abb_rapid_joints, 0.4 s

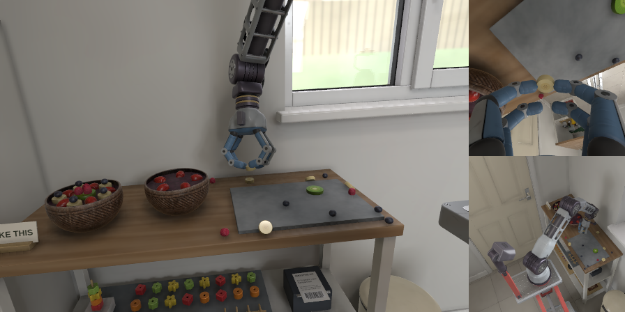R joints 68 54 86 13 59 132, 474 -499 105, 6 36 -93, -88 45 12, 22, tips 18 -20 131, 18 17 131, -18 15 129, -18 -14 129. Torso joints 523. Camera 559 118 329, -8 -95 -29, -99 10 -5
MoveAbsJ [67.5,53.9,86.3,13.1,59.0,132.3], vmax, fine, tool0;
g_MoveTo 21.5;
Set_thumb [18.4,-20.2,130.8];
Set_index [18.4,17.3,130.7];
Set_middle [-18.4,14.5,129.5];
Set_ring [-18.4,-14.5,129.4];
Set_torso [523.5];

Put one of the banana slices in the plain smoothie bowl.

MoveAbsJ [58.7,60.1,70.4,10.5,71.4,141.9], vmax, fine, tool0;
g_MoveTo 6.3;
Set_thumb [18.4,-17.9,129.8];
Set_index [18.4,13.8,129.4];
Set_middle [-18.4,15.3,129.6];
Set_ring [-18.4,-14.9,129.6];
